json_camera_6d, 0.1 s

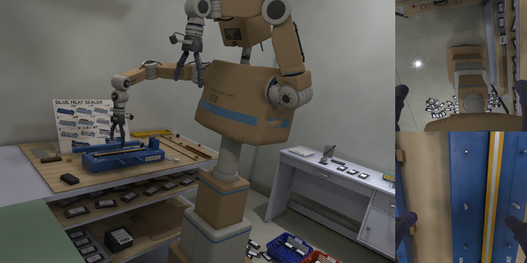R -426 48 1449, -13 96 24, 65 27 -71, 109, tips 0 -63 147, 0 62 147. L -35 -178 949, -15 96 25, -59 -29 75, 126, tips 0 75 146, 0 -74 147. Base. Camera 600, 15 -96 -25
{"right": {"position": [-0.426, 0.048, 1.449], "rotation": [0.746, -0.061, 0.663, 0.652, 0.266, -0.710], "gripper": 0.109, "thumb": [0.000, -0.063, 0.147], "index": [0.000, 0.062, 0.147]}, "left": {"position": [-0.035, -0.178, 0.949], "rotation": [-0.793, 0.041, -0.607, -0.591, -0.289, 0.753], "gripper": 0.126, "thumb": [0.000, 0.075, 0.146], "index": [0.000, -0.074, 0.147]}, "base": [0.000, 0.000, 0.000]}

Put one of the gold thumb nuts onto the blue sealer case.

{"right": {"position": [-0.445, 0.033, 1.500], "rotation": [0.775, -0.050, 0.630, 0.616, 0.282, -0.735], "gripper": 0.094, "thumb": [0.000, -0.057, 0.146], "index": [0.000, 0.052, 0.147]}, "left": {"position": [-0.035, -0.178, 0.949], "rotation": [-0.793, 0.041, -0.608, -0.591, -0.289, 0.753], "gripper": 0.126, "thumb": [0.000, 0.075, 0.146], "index": [0.000, -0.074, 0.147]}, "base": [0.000, 0.000, 0.000]}
